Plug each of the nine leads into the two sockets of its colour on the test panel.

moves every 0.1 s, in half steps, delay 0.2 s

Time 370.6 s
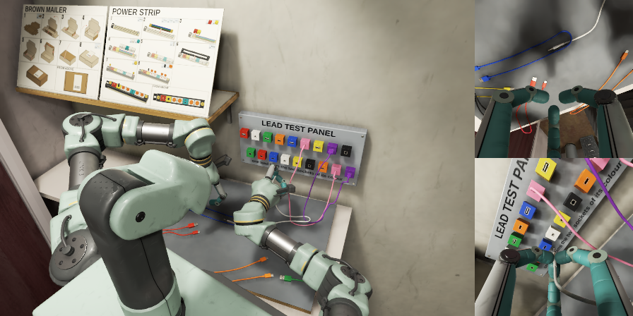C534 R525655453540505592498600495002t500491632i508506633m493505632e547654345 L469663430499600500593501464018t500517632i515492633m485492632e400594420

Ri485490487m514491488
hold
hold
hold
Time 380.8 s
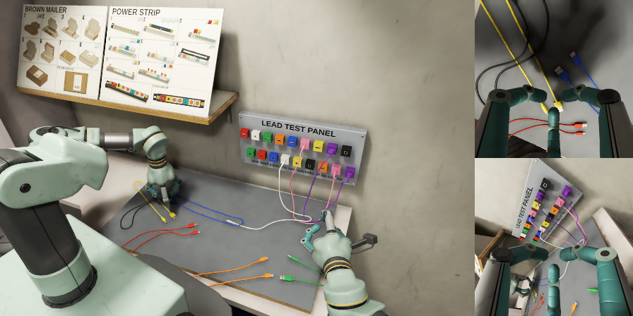C534 R548653394505513599499599487021t500482633i516509632m484510633e574633273 L429684462500600500569500572025t500521633i518490633m482489632e367608432

hold
hold
hold
hold
hold
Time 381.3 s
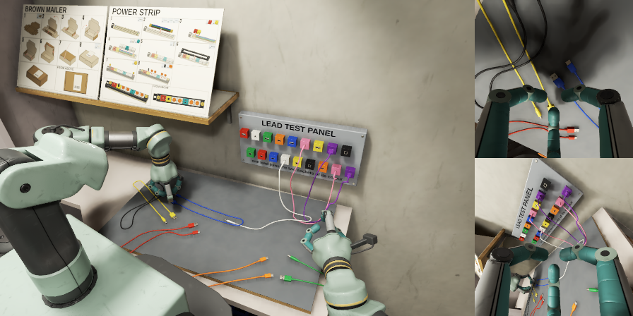C534 R548653394505513599499599487021t500482633i516509632m484510633e574633273 L431684465500600500566500575025t500521633i518490633m482489632e369608433

hold
R498498500
L499496498500498500500
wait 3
L499508504500516500500
L497520512500532498500
L495538519500552498500
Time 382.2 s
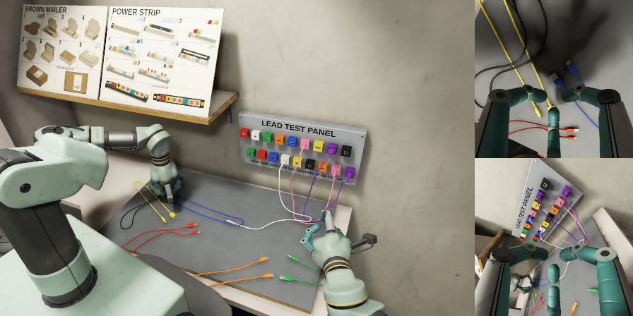C534 R548653394505513599499599487021t500482633i516509632m484510633e574633273 L431684465500600500565500576025t500521633i518490633m482489632e369608433

L492548525499562498500
L493550521500552500500e521516507
L495546513500536500500
L499532506
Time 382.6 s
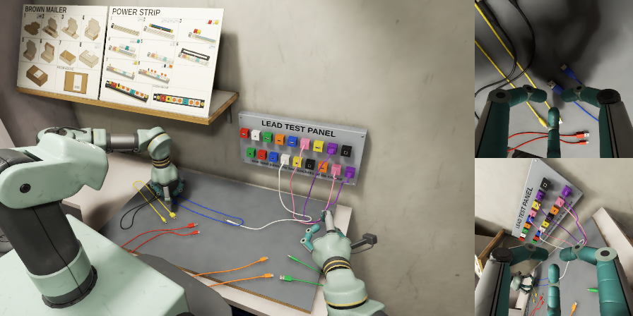C534 R548653394505513599499599487021t500482633i516509632m484510633e574633273 L430689467501600500580500559025t500521633i517490633m482489632e371610434

L498520501500508500500t500494500i496502500m503502500
L498510500i496503500m504502500
Lt500495500i496503500m504502500
Lt500496500i496503500m504503500
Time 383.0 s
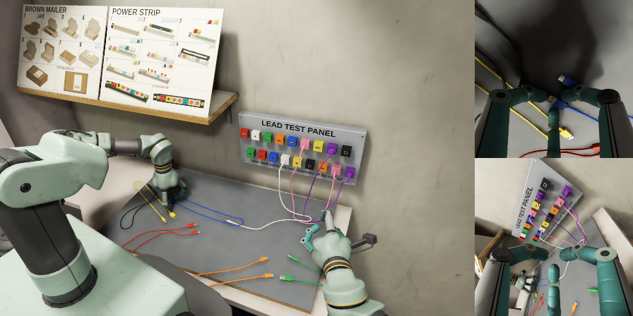C534 R548653394505513599499599487021t500482633i516509632m484510633e574633273 L430695469501600500589500546024t500520633i517490633m482490632e373612435

Lt500500499i498501499m502501499
Lt500498498i496502497m504503497
hold
hold
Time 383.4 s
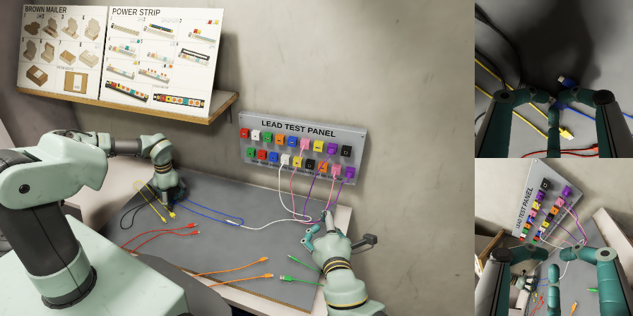C534 R548653394505513599499599487021t500482633i516509632m484510633e574633273 L430695470501600500589499545017t500516633i514492633m485491633e373612435

R498496500
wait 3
L497500497t500497498i496502498m505503497
L497496497t500495497i494504497m507505496
L497484495
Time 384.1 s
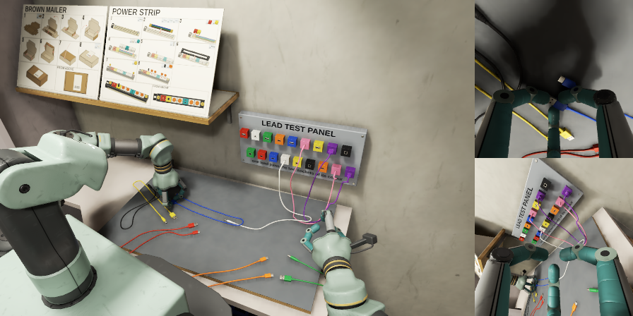C534 R548653394505513599499599487021t500482633i516509632m484510633e574633273 L430695470501600500589499545017t500516632i513492631m485491632e373612435

L496472489500500500500m507505495
L497458470500504500500i498501499m506505496
L494448447500508500500
L494444419500516498500m505506496
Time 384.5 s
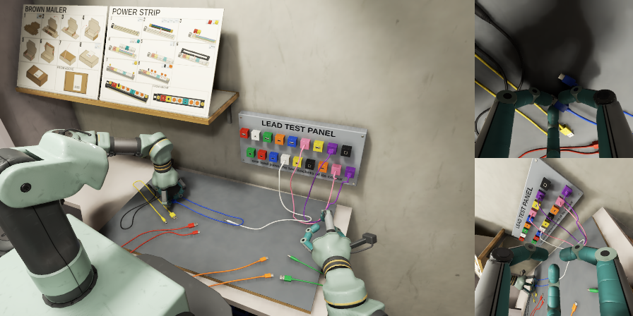C534 R548653395505513599499599487021t500482633i516509632m484510633e574633273 L429693469501600500589500545014t500516632i510494630m486491632e372612434

L499446399499522498500
L518450395497530497500
R498498500 L543456403497534497500t500495497m505508495
R487500501 L574462419497536497500t500494497m506508495
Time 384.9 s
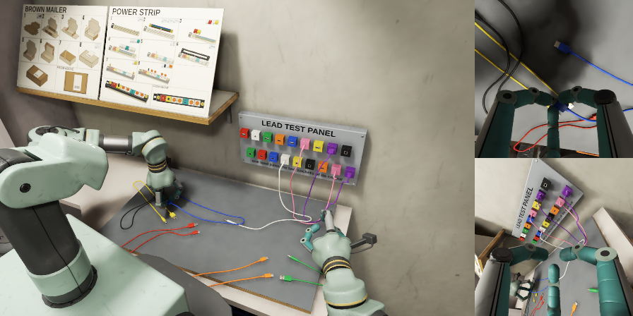C534 R548653394505513599500599487021t500482633i516509632m484510633e574633273 L429685457501600500593499537014t500516632i510494630m486491632e366607432

R474502506502496500500 L599468428497536497500
R446506510502492500500 L616470434497536497500m506509494
R420508516502490500500 L622472436497536497500t500494496
R399510520502488500500 L624470436497538497500
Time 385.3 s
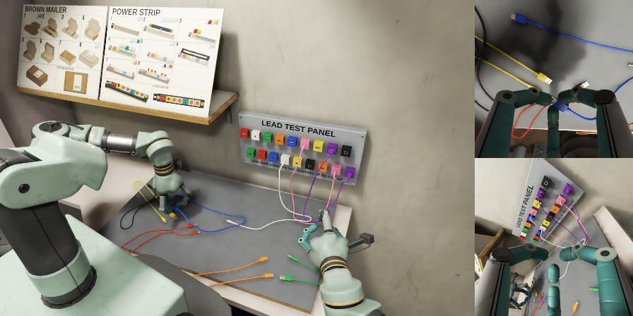C534 R546653395504512599500599488021t500482633i516509632m484510633e574634274 L441679444503600498598498519014t500516632i510494630m486491632e370605433

R388512523502486500500e491538574 L624470436495538497500
R384514524502484500500e488540579 L623470438495538497500
R381514526502484500500e483542584 L623470438497536497500i500500501m506510494e630480499
R381514526502484499500 L620472442497536497500
